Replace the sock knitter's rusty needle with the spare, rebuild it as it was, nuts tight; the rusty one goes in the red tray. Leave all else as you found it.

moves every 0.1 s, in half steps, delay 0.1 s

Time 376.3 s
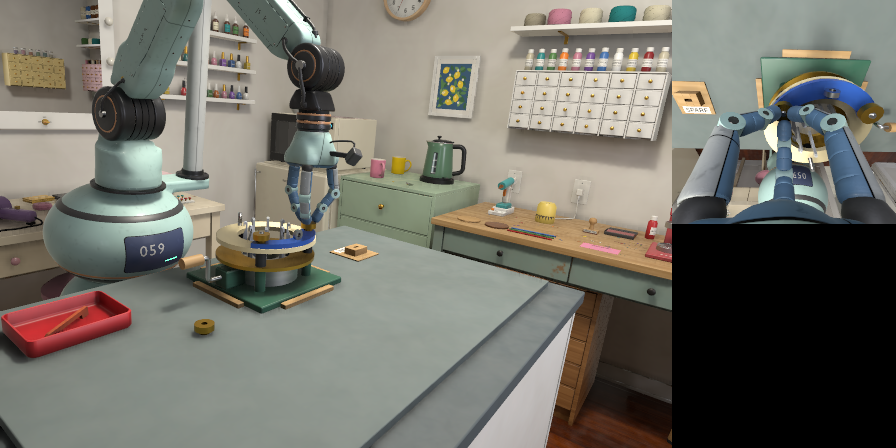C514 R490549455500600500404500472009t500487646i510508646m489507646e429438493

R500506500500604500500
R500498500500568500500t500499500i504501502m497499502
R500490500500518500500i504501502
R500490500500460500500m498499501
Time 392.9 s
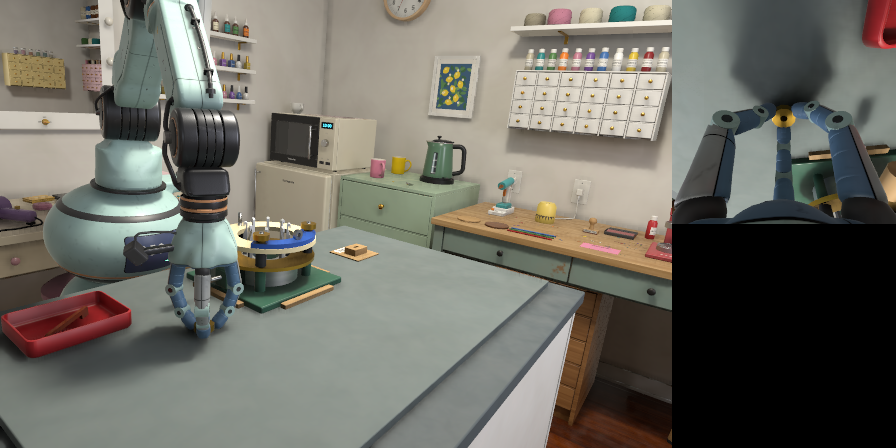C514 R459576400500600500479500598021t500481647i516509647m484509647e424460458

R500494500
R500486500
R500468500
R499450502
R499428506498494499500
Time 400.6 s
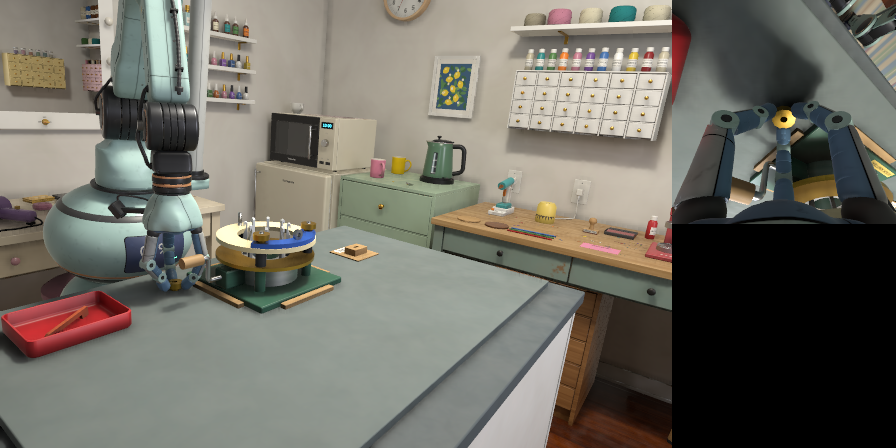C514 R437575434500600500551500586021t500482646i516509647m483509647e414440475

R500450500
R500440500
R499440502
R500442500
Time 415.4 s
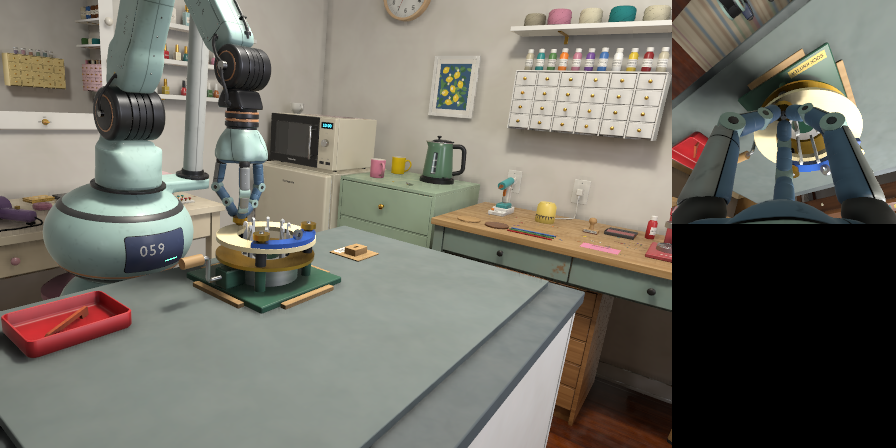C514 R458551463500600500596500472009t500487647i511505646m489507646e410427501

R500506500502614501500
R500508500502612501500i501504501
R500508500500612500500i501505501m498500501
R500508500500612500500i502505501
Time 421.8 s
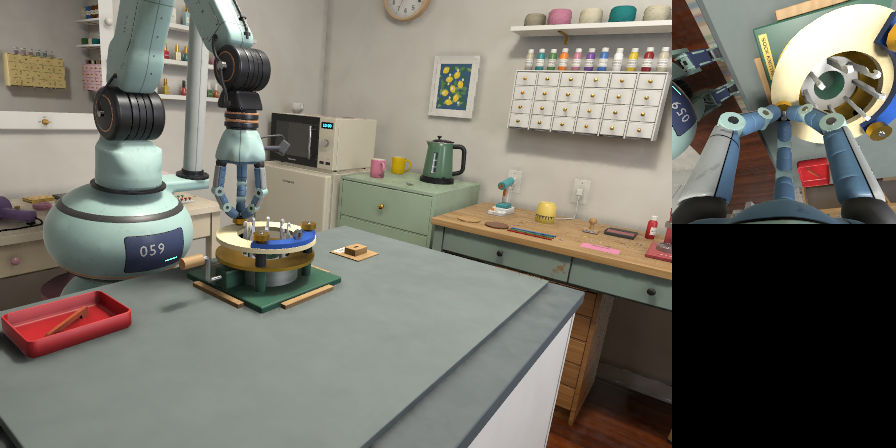C514 R458551463500600500505500400009t500487647i510506646m489507646e410427501

R500508500501612498500
R502508501501610498500i503504502
R502508501503614499500
R502508501503612499500
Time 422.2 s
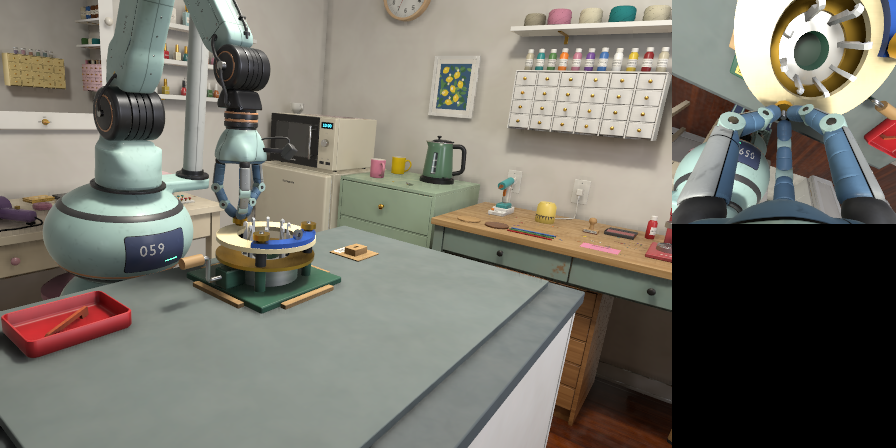C514 R458551463500600500430500428009t500487647i510507647m489507647e410427501

R500508500500614500500i503503501
R500508500500612500500m497498501
R502508501500614500500
R503506499500604500500i503502501
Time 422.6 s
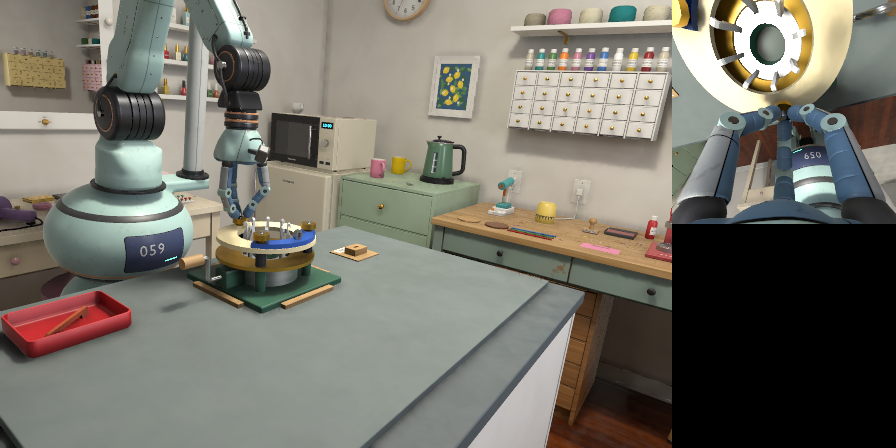C514 R458551463500600500400500502009t500487647i511507646m490507647e410427501

R501498498500566500500
R501490498500516500500
R500490500500460500500i500499500
R500494500500414500500m501501499
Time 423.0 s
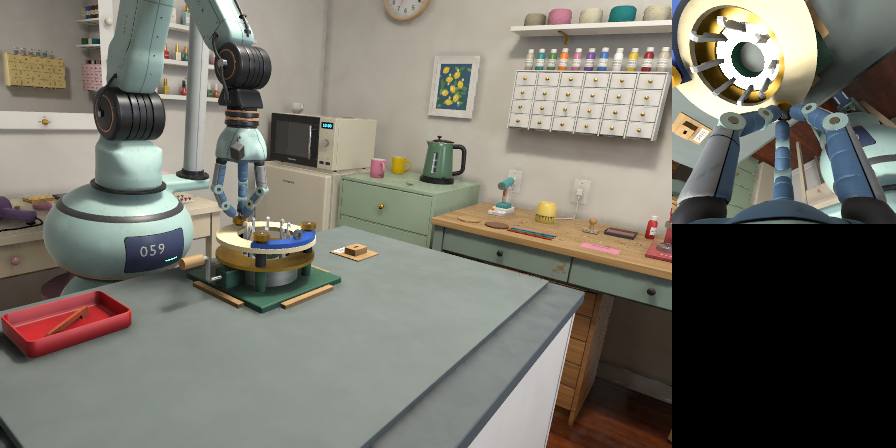C514 R458550463500600500406500535012t500487646i513509647m487505648e410427501

R500500500500394500500i498498499m502501499
R500500500500390500500
R500500500500390500500m501501500
R500500500498388499500
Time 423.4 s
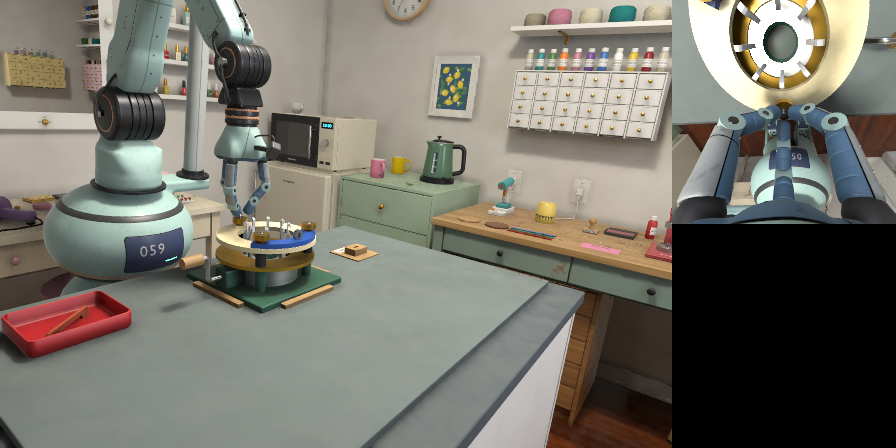C514 R458549463500600500408500460010t500487646i512507647m488506647e409427502

R500500500498390499500
R500500500500390500500
R500500500500388500500
R500500500500390500500
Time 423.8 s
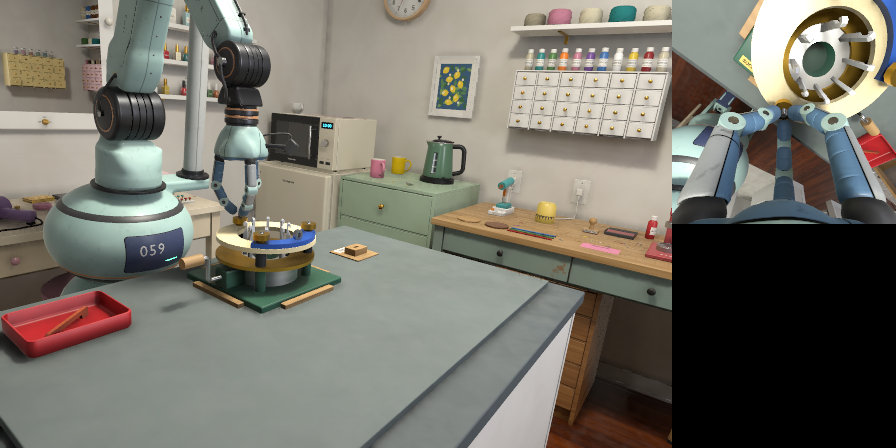C514 R458549463500600500467500405010t500487646i512507646m489507647e409426502

R500500500499390502500
R500502500499390502500
R500502500500390500500
R500500500500388500500
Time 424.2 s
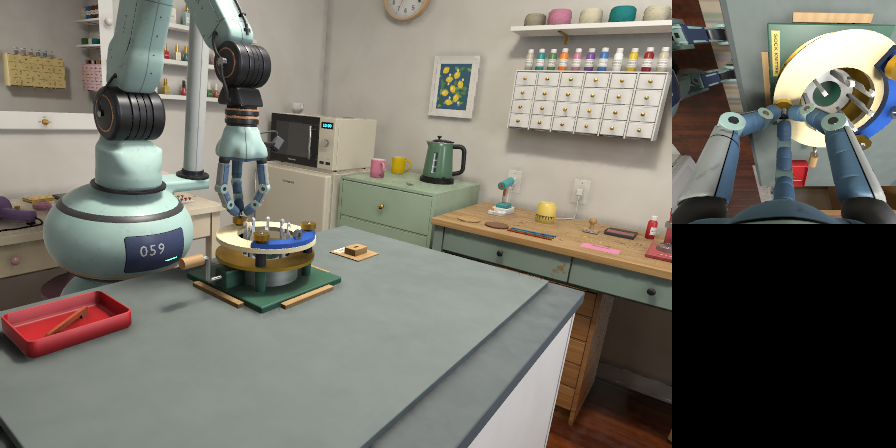C514 R458549463500600500546500411010t500487646i512507646m489507647e409427502

R500500500500388500500
R500500500499390502500
R500500500499390502500
R500500500500392500500
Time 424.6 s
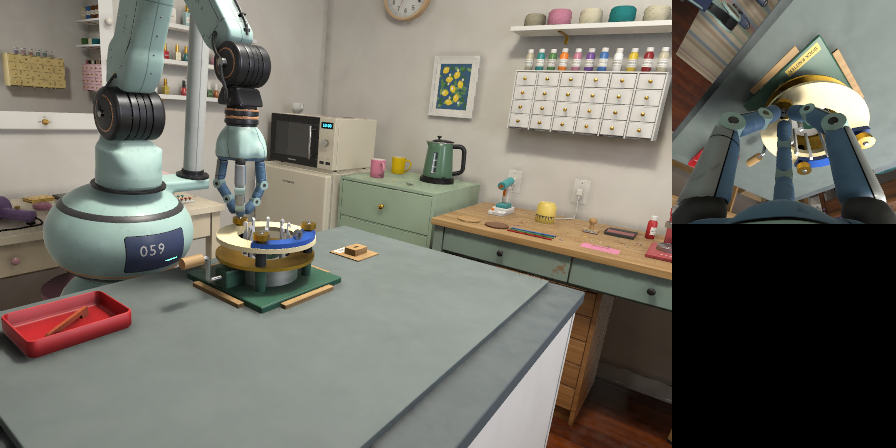C514 R458549463500600500597500475010t500487646i512507646m489507647e409427502

R500500500500390500500
R500500500498390499500
R500500500498388499500
R499500502500388500500
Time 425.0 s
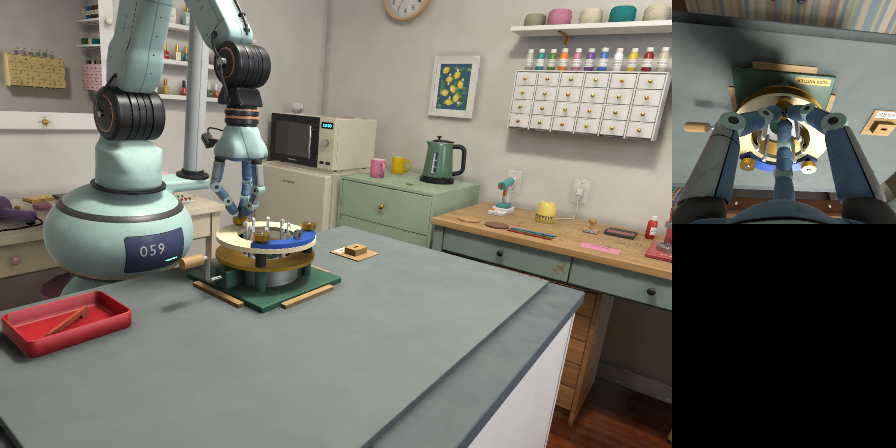C514 R458549463500600500585500553010t500487646i512507646m489507647e409427502

R500500500499390502500
R500502500499398502500
R500510500500436500500
R500516500500484500500
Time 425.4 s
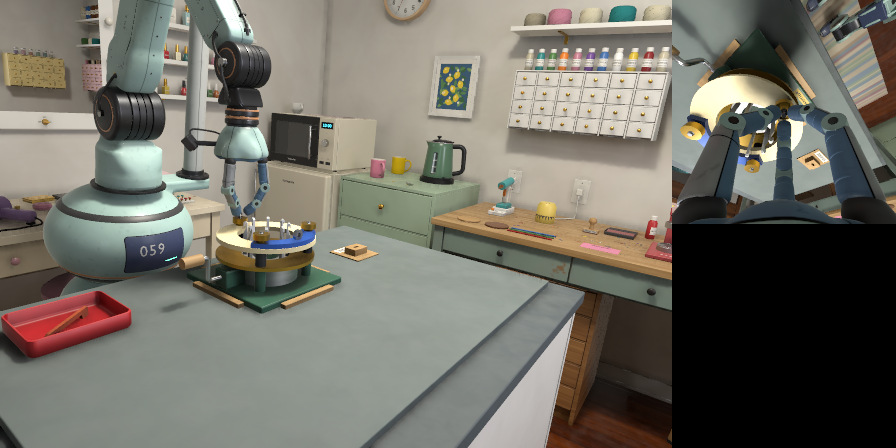C514 R458550463500600500525500597010t500487646i512507646m489507647e409427502

R500512500500542500500
R500508500500586500500
R500506500500608500500
R500506500500614500500m499499501
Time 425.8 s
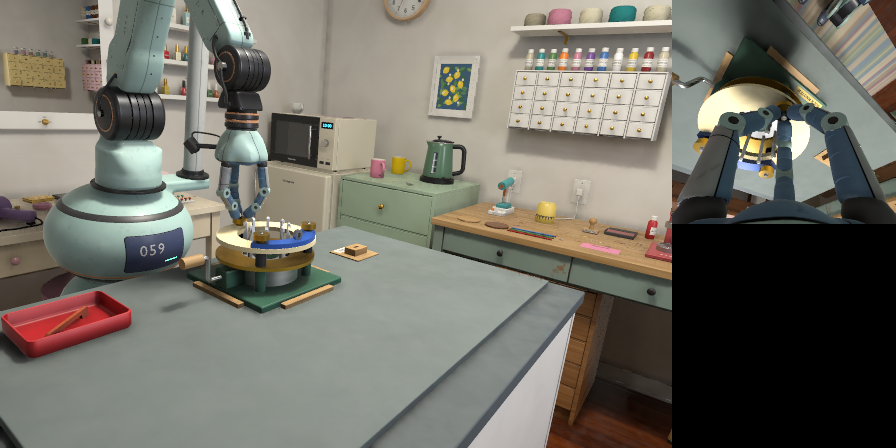C514 R458551463500600500558500581010t500487647i512506646m490507646e410427501

R500506500500614500500m498499501
R500506500500610500500i499501501
R500506500503610499500
R500506500503614499500
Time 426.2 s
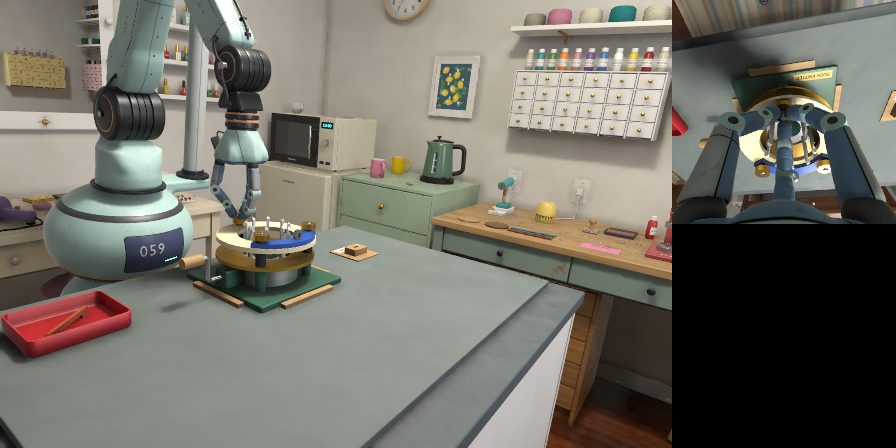C514 R458551463500600499599500513009t500486647i511505646m489506646e410427501

R498508499502614501500i500502501
R500508500500614500500m498500501
R500508500500612500500i500503501
R500506500502612501500
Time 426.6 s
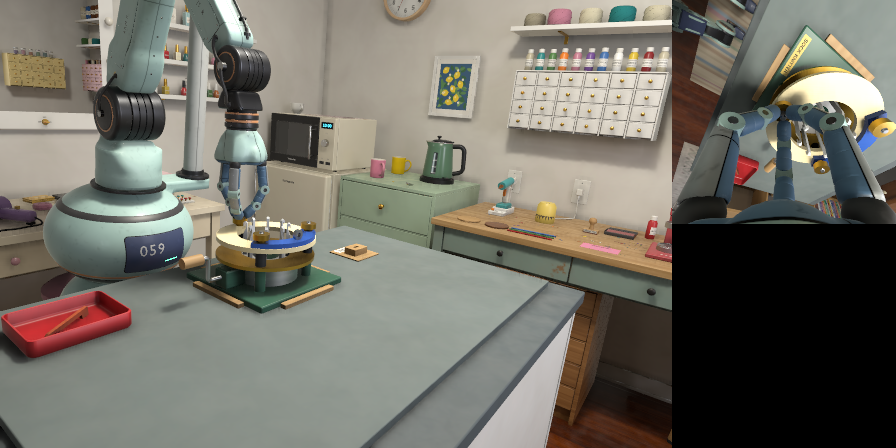C514 R458551463500600499576499436009t500486647i511505646m489506646e410427501

R500506500502614501500i501503501
R500508500501612498500
R499508502501612498500i501503501
R499508502503614499500
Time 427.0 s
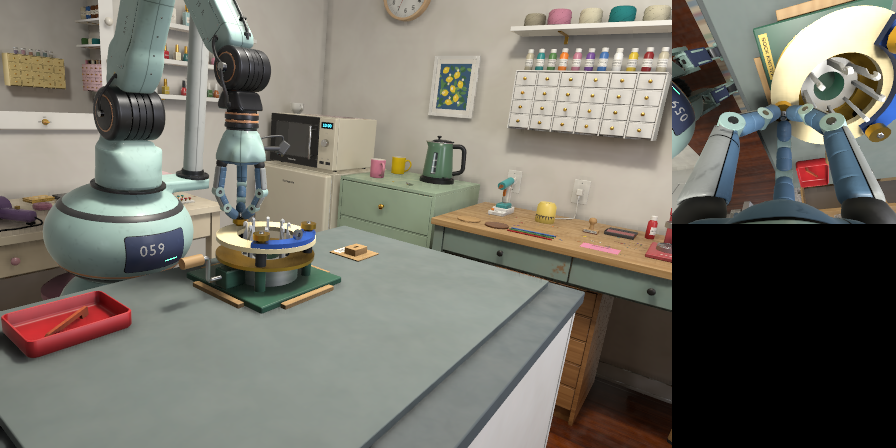C514 R458551463500600499505499400009t500487647i510506646m489507646e410427501

R500508500502612501500
R500508500502614501500i501503501m498499501
R500508500500614500500i502503502
R500508500501612498500
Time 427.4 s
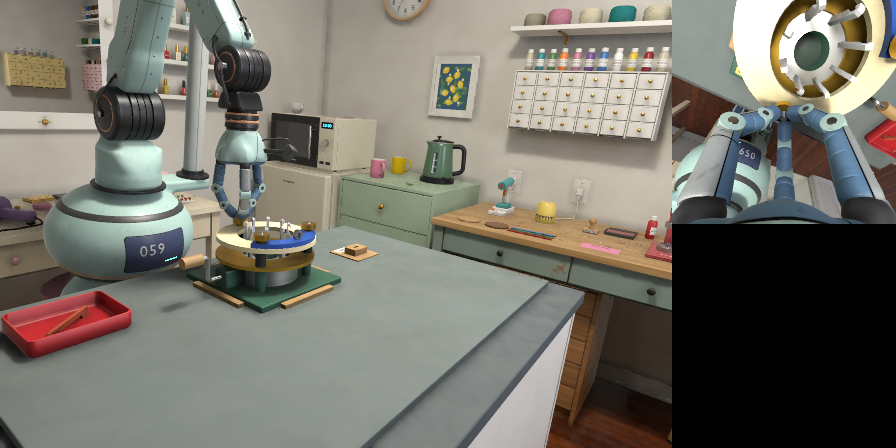C514 R458551463500600500431500428009t500487647i511506646m489507646e410427501

R502508501501614498500i502504502m497499502
R502508501500612500500m497498502
R500508500500612500500
R499506502501606498500
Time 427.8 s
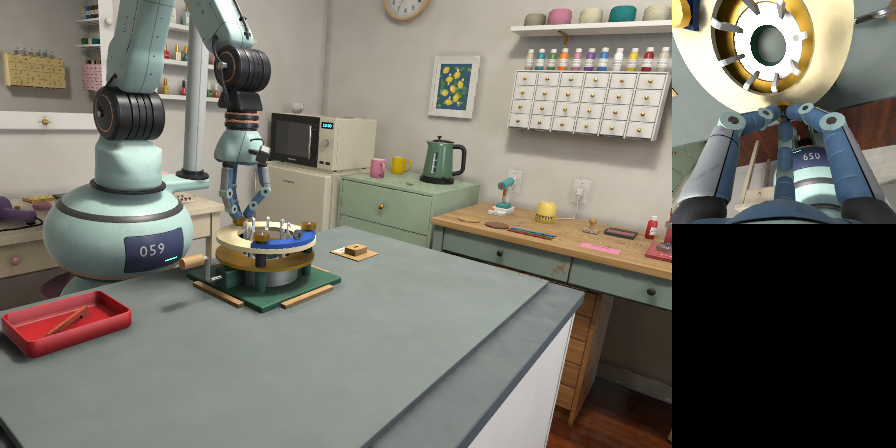C514 R458551463500600500400500501010t500487647i511506647m490508647e410427501

R501498503501570498500m496497501
R502490501m495496501
R502490501500506500500m498499500
Ri500498499m501501499
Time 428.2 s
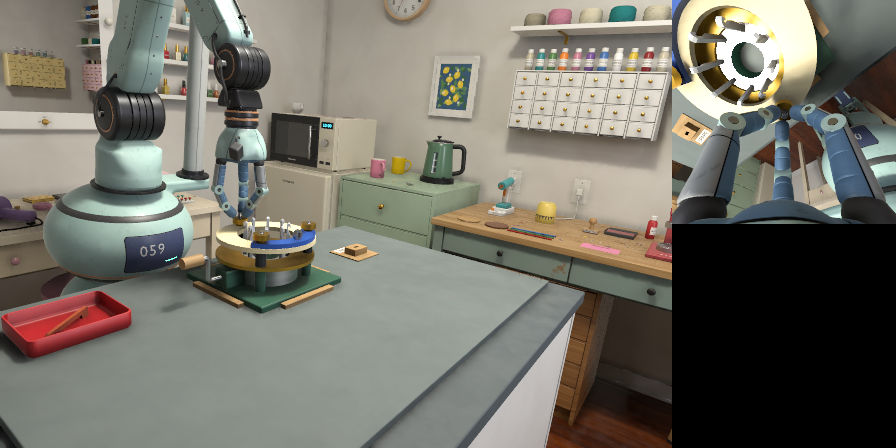C514 R458550463500600500409501541012t500487647i512509648m486505647e409427502

Ri499497499m502502499
hold
R500500500500494500500t500494500i504502499m496504500
R500500500500460500500t500488500i510505499m490506500
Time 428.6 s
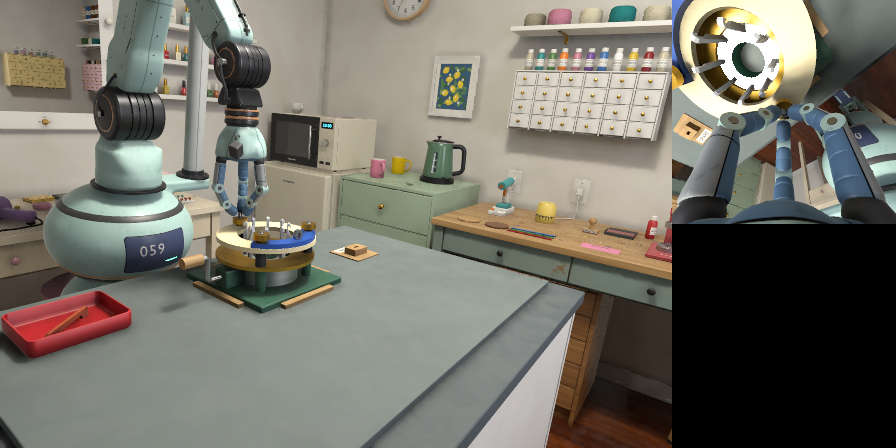C514 R458549463500600500409500540011t500487646i512507647m488506646e409426502

R500500500500422500500
R500502500499406502500
R500502500499402502500
R500500500500400500500
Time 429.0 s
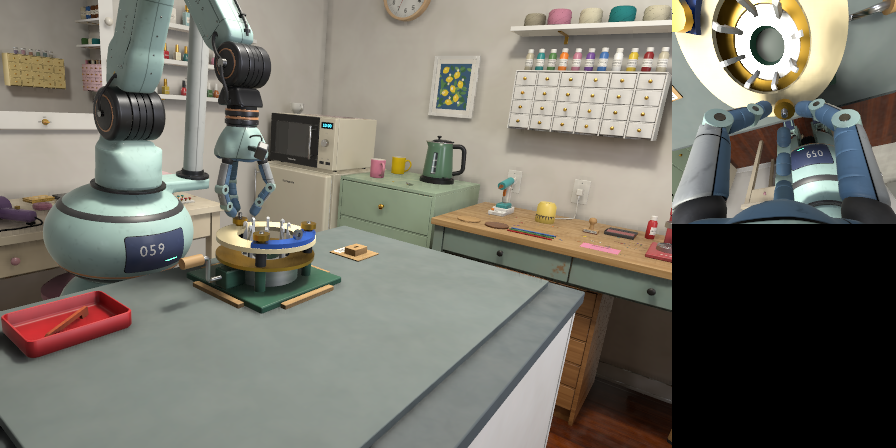C514 R458550463500600500401500486032t500475647i521512646m479512647e409427502

R498500499500400500500
R498500499500400500500
R500504500500406500500
R500518500500440500500
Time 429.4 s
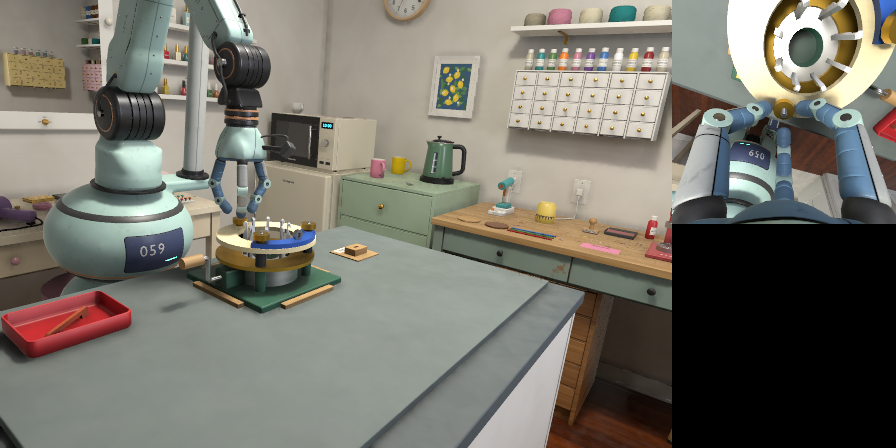C514 R458550463500600500436500423033t500475647i522512646m478512647e409427502

R500530500
R501524498
hold
hold
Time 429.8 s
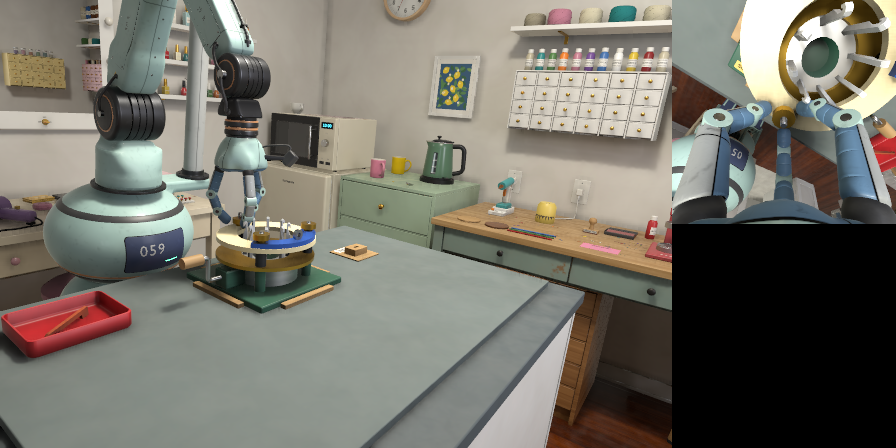C514 R458554463500600500450500413033t500475647i522512646m478512647e412428499

hold
Rt500505500i496498500m504498500
hold
Rt500505500i496498500m504498500
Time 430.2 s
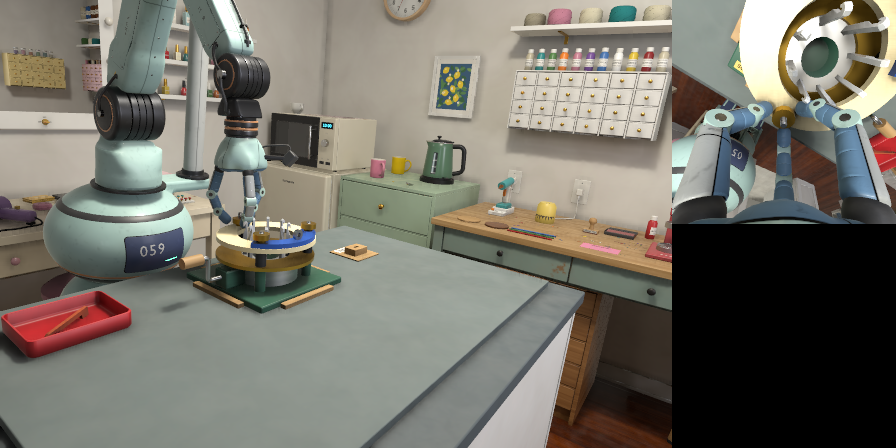C514 R458554463500600500450500413029t500478647i520511646m480511647e412428499

Rt500501500i496498500m504498500
Ri496498500m501500500
Rt500501500i499500500m501499500
Rt500511495i489494494m513492493
R500502500500504500500t500519491i479488487m523487486
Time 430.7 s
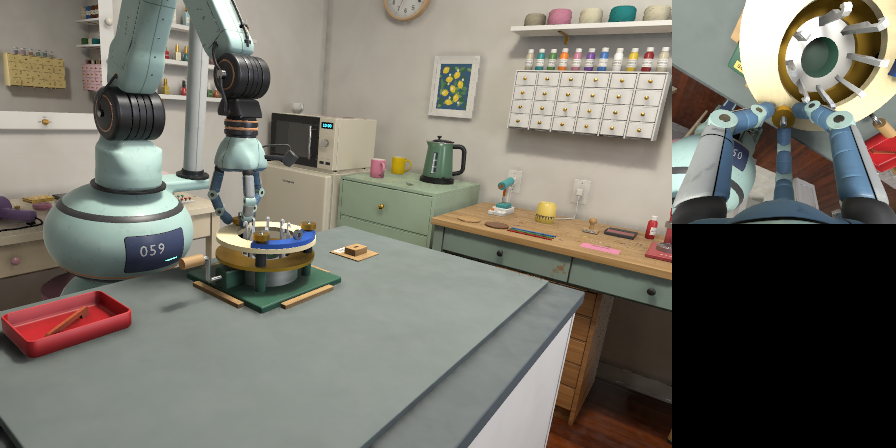C514 R458554463500600500450500413024t500479647i517509647m482510647e412428499

R500500500500530500500t500520490i478487486m524486485
R500500500500558500500t500518491m523488486
R503500499500570500500t500519490i476488485m523486485
R503498499500572500500t500522488i473487482m525484483
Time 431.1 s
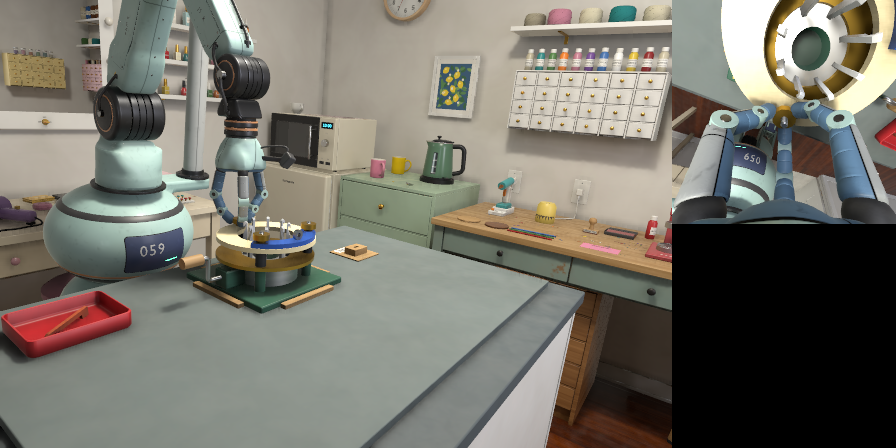C514 R458554463500600500428500431020t500481646i517507646m485510646e412428499

R501498498500574500500t500524486i469486479m526481480
R500498500500574500500t500522488i470490481m524479481
R500498500500574500500t500516492i476497487m517479486
R500498500500574500500t500518491i472497485m518475484
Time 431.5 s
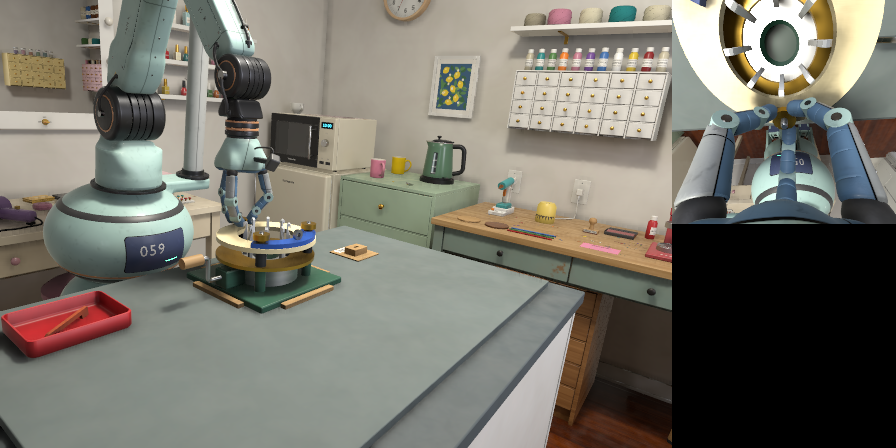C514 R458554463500600500402500478019t500483645i517503645m488515645e412428499

R500498500500574500500t500521489i469496482m521473481
R499498502500570500500t500523486i466495478m523471477
R499498502500544500500m523470477
Ri465497478m522469477
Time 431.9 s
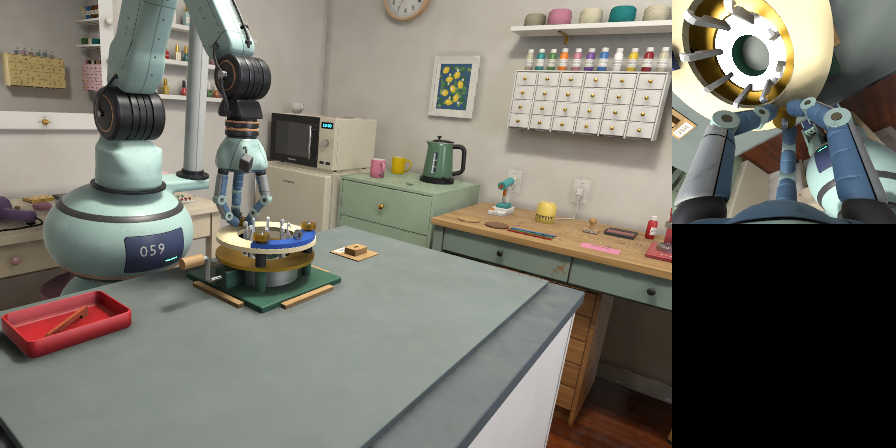C514 R458554463500600500404500528019t500483645i517502645m489515645e412428499

Rt501523487i465498479m521468477
Rt501523487i464499479m520467477
Rt501518491i471497484m519474483
Rt500506497i491498496m507492496
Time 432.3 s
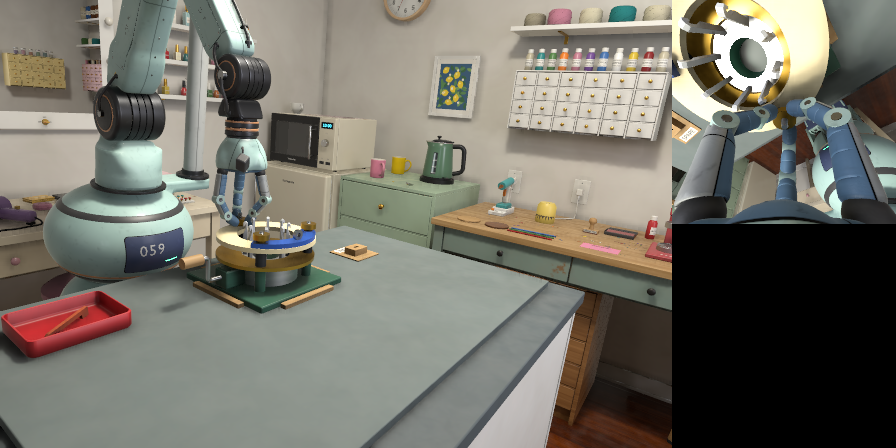C514 R458554463500600500405500530019t500483645i517502645m489515645e412428499

Rt500499500i501500500m499501500
Rt500497500i502502500m497501500
R500496500t500496500i503503500m495501500
R498480499
R498468499t500499500i501502500m498501500
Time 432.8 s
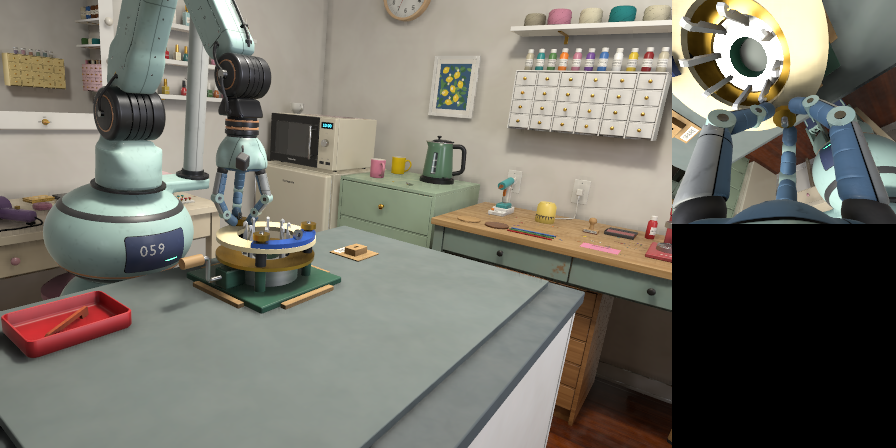C514 R458554463500600500405500530027t500479646i521503645m486517645e412428500

R499476502t500499500i501503500m497500500
Rt500498501i500505501m496498501
Ri500506501m495496501
Rt500498501i500505501
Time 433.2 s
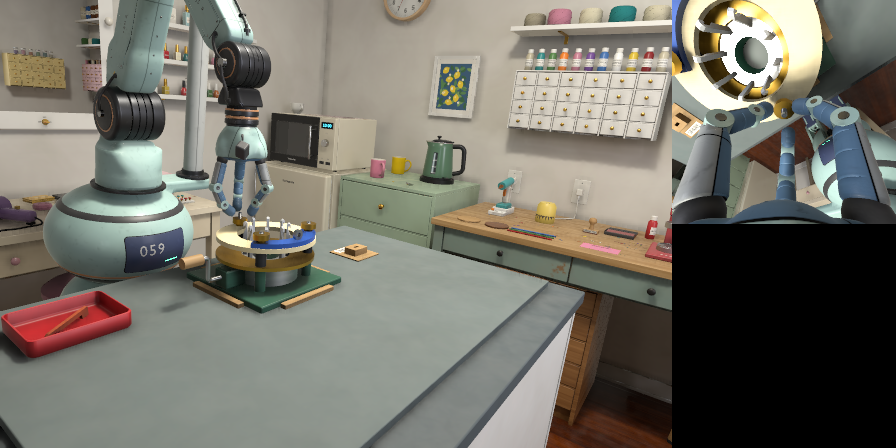C514 R458549463500600500405500530031t500477646i522508646m482516646e409427502

R500498500
R500488500t500499500i500502500m499499500
R503478495500494500500m499499500
R512476475500462500500i500501500
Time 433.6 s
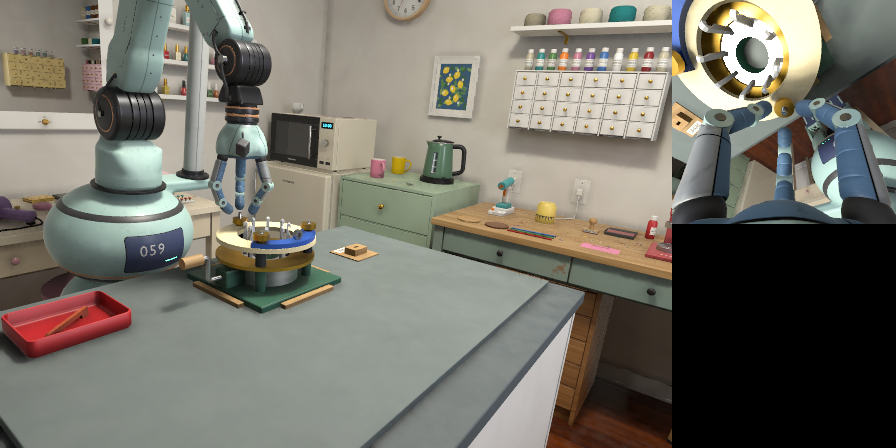C514 R458548463500600500405500530033t500475647i521512646m479513646e409426502

R523480451500426500500
R534490430500408500500
R540498417500402500500
R542506414498402499500
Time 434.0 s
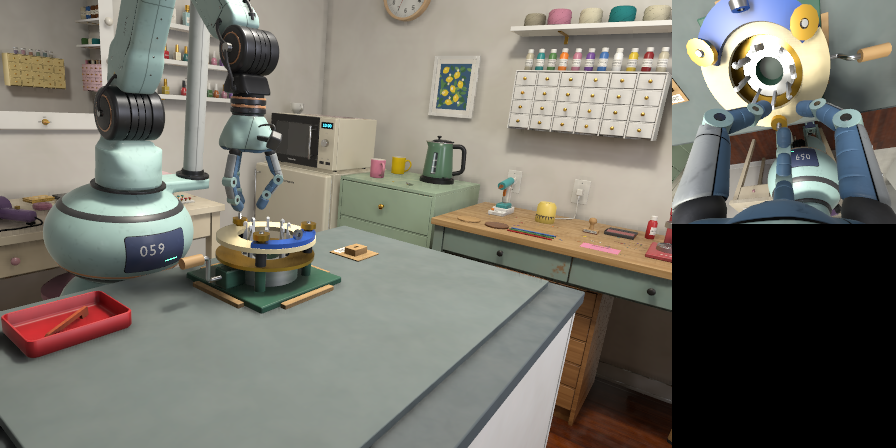C514 R464544451500600500403500476033t500475647i521512646m479512646e411428498

R539508419498406499500
R532508431498406499500
R524508447498414499500
R513504471498442499500
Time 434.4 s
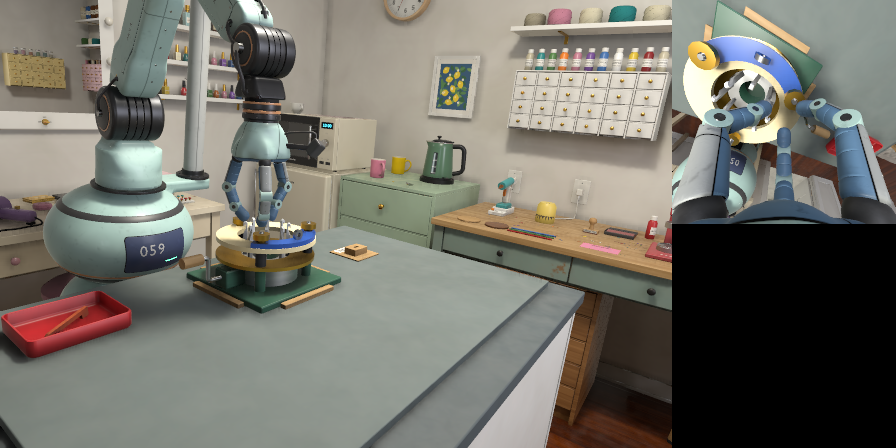C514 R471546435500600500441500419033t500475647i521512646m479512646e419435487

R505500489498478499500
hold
hold
hold
R502506501
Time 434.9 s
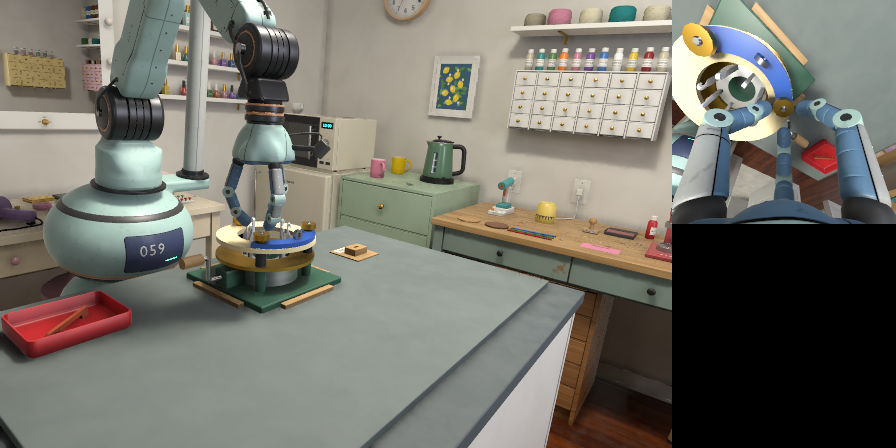C514 R473546433500600500456500410033t500475647i521512646m479512646e421437485

R501514503
R499522502
R500526500
R500522500
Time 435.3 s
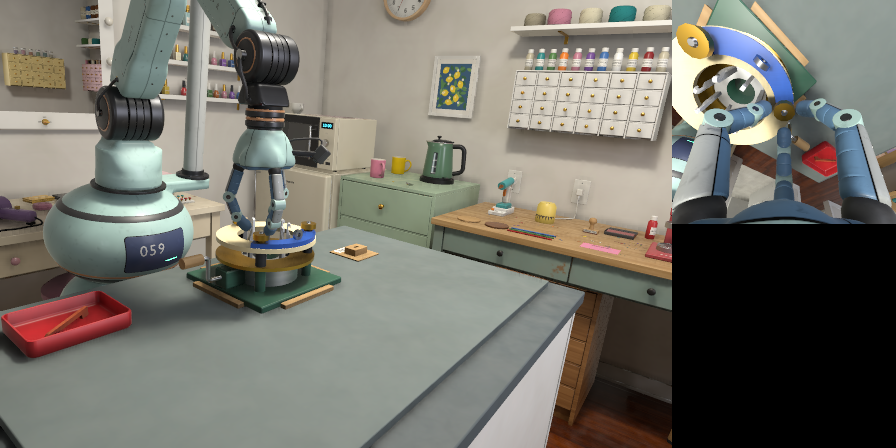C514 R473549433500600500456500410033t500475647i521512646m479512646e422438484

R500514500
hold
hold
R500500500
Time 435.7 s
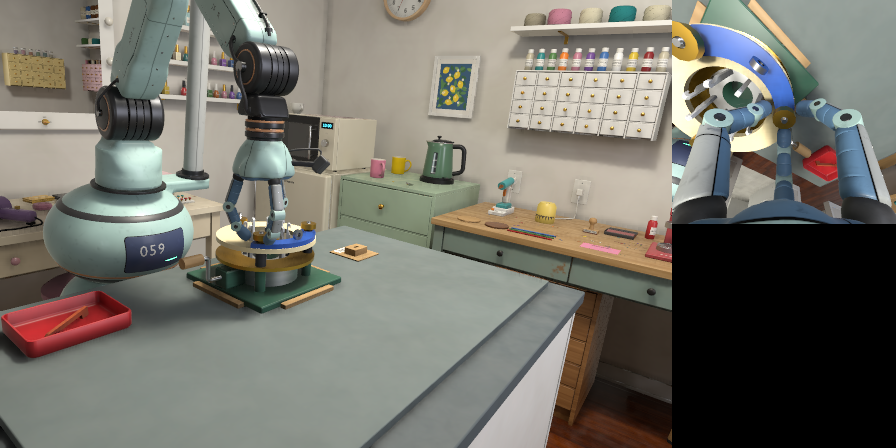C514 R473552433500600500456500410033t500475647i521512646m479512646e423439483

hold
Rt500505500i497498500m504498500
hold
Rt500505500i496498500m504498500
Rt500505500i496498500m504497500
Rt500501500m499500500
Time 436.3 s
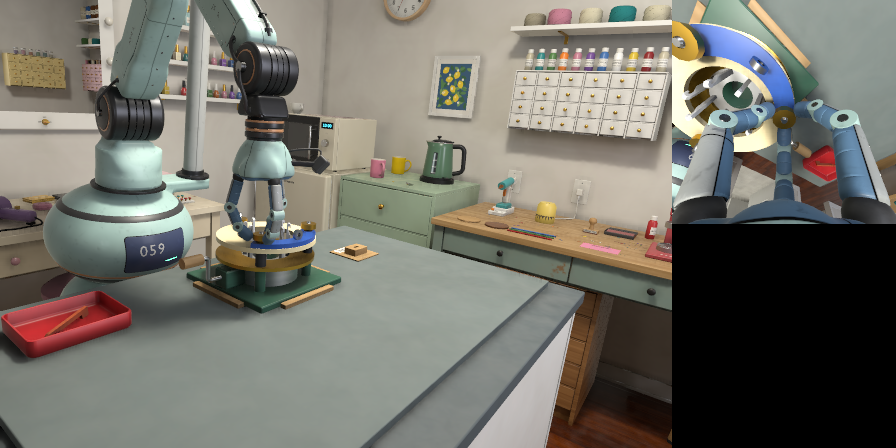C514 R473552433500600500456500410026t500480647i519510646m481511647e423439483

Rt500502499i499500500m502499499
Rt500511494i488493493m514492492
Rt500519490i479487486m524486485
R500500500500504500500t500519490i478487486m524486485
R500498500500528500500t500518491m523487486
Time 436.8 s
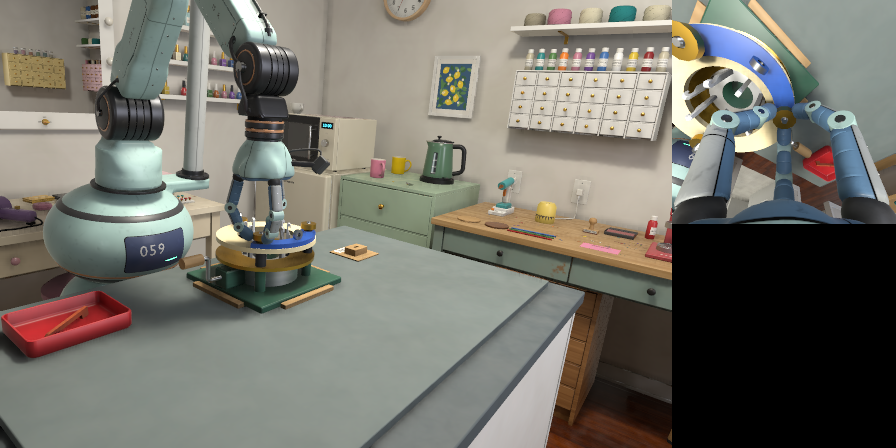C514 R473552433500600500456500410021t500482646i516509645m483509646e423439483

R501498498500554500500m523488487
R501498498500566500500m521488487
R501498498500570500500t500521489i473489484m522484485
R502498496500572500500t500523487i469490481m523480482
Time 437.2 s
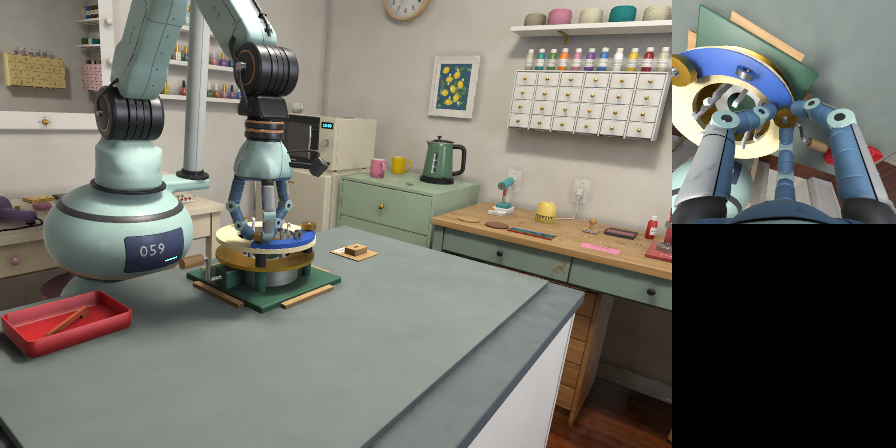C514 R473552433500600500430500429021t500482646i519506646m487512645e423439483

R499498497500570500500t500521488i470493483m520478483
R498498499500570500500t500518490i474498487m517477486
R497498501500566500500t500521489i471499485m518473483
R497498501500540500500t500523487i468499482m520470480
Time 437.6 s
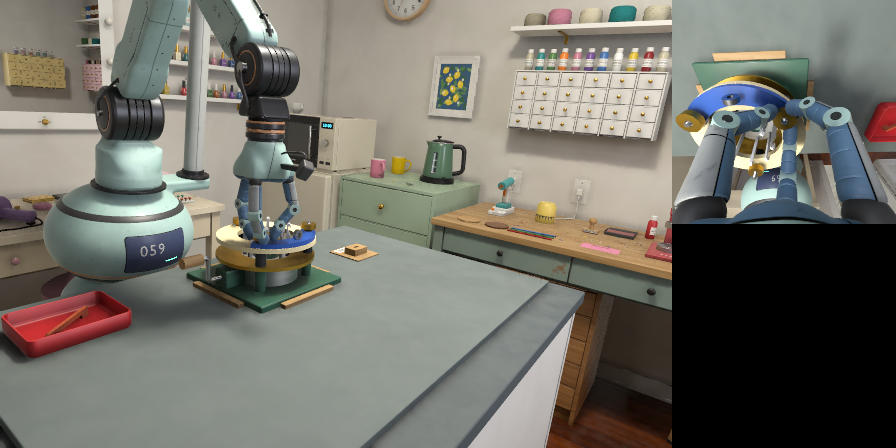C514 R473552433500600500404500473019t500483645i517501644m489516645e423440483

R497498501500516500500t500524486i466499480m520469478
Ri466500481m520468478
Rt501524486i466501481m520467478
Rt501519490i473499485m517474483
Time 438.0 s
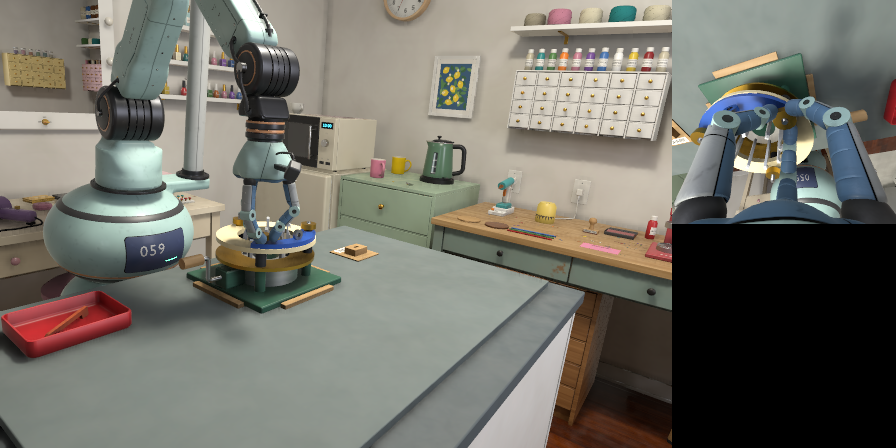C514 R473552433500600500400500491019t500484645i517500644m489516645e423440483

Rt500507497i491499496m507492496
Rt500499500i501500500m499500500
Rt500497500i502502500m497501500
R498496499t500496500i503504500m495502500
R500482500t500495500i504507501m492500501
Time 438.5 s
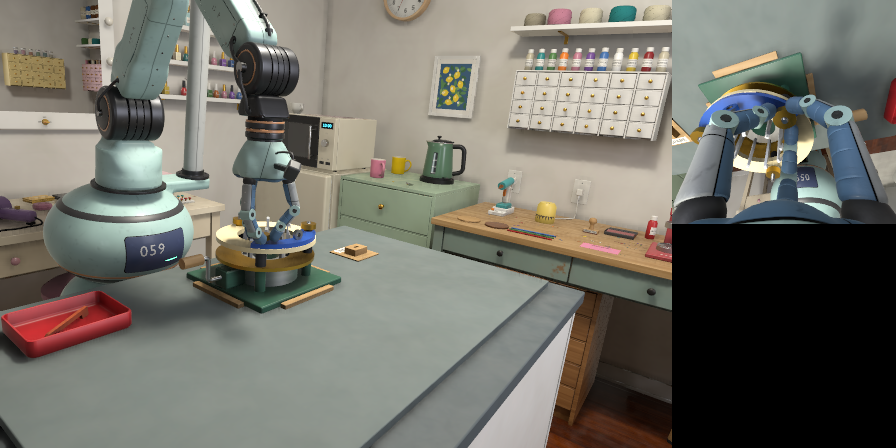C514 R473552433500600500400500491024t500481646i520500645m489517645e423440483

R500468500t500495500i503510501m493497501
R499476502t500497500i500508501m494496501
Ri499505501m497497501
Rm498498501
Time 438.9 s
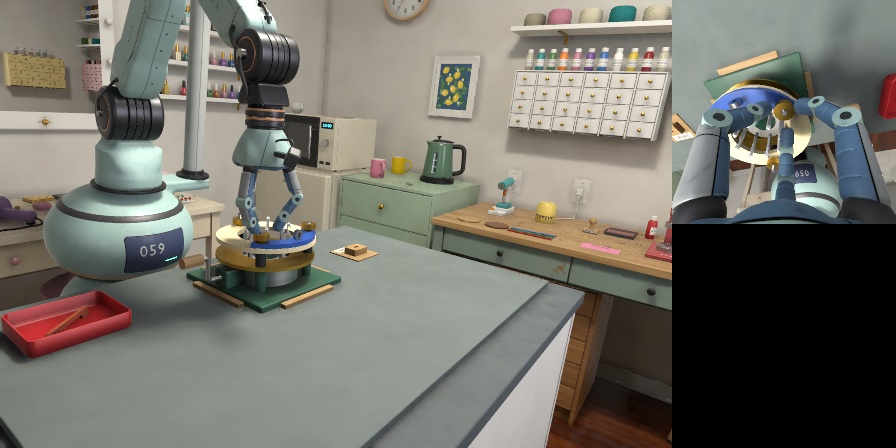C514 R473548433500600500400500491033t500475646i523510646m481515646e422438484

R501500498
R500496500t500493500i505504500m494502500
R497476501t500481500i516510500m484509499
R489456504t500471500i525515500m474514499
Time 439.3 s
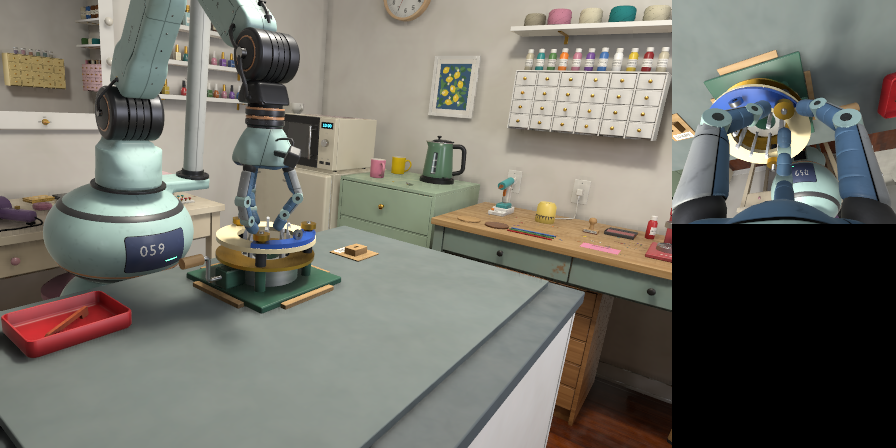C514 R473547433500600500400500491036t500473646i523512646m478513647e422438485

R469442510t500473500i525515500m475514500
R448442518
R427454526
R414470529
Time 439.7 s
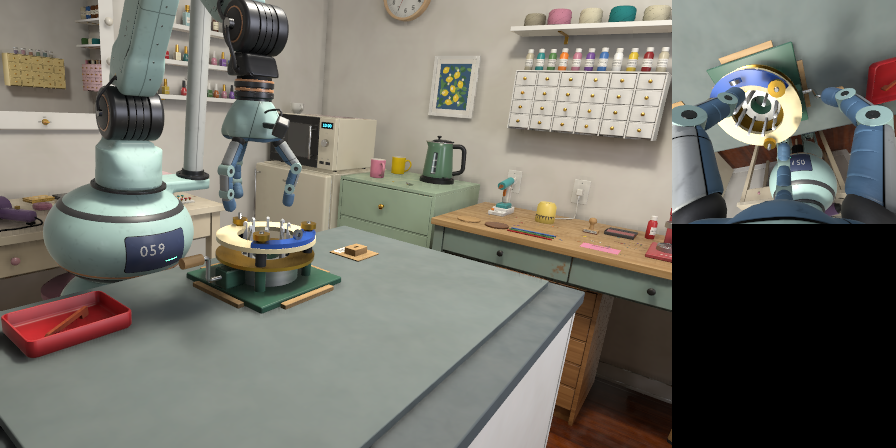C514 R466536435500600500400500491099t500442646i549529647m451528647e414432490

R409478531
R406480532
R409480531
R410480529
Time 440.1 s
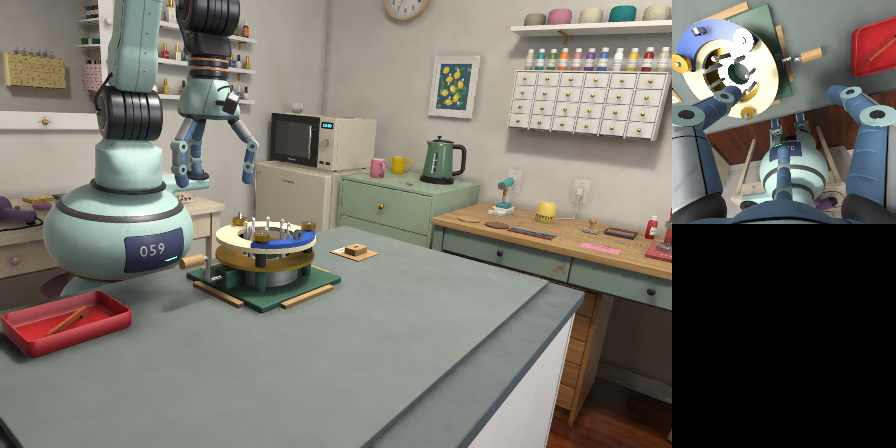C514 R447531441501600500400501491104t500440646i552530647m448530647e402425501

R407480530
R407480530
R407478530
R414480529
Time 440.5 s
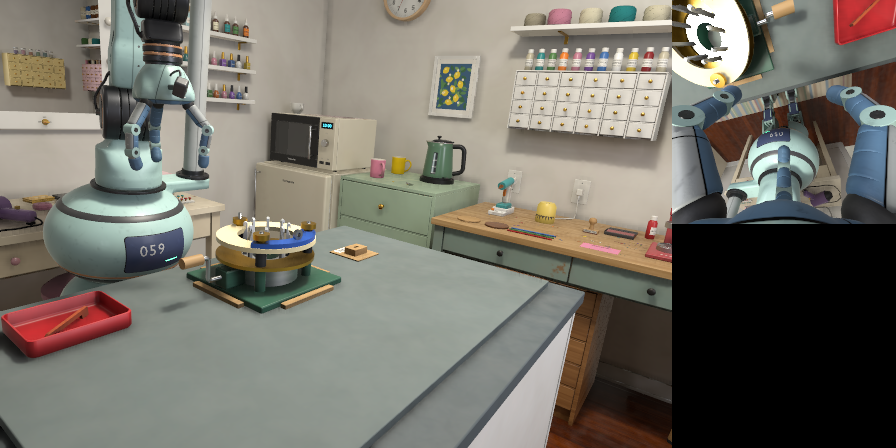C514 R427527448501600500400501491104t500440646i552530647m448530647e391421514

R427484526
R445488519
R469492510
R488498501
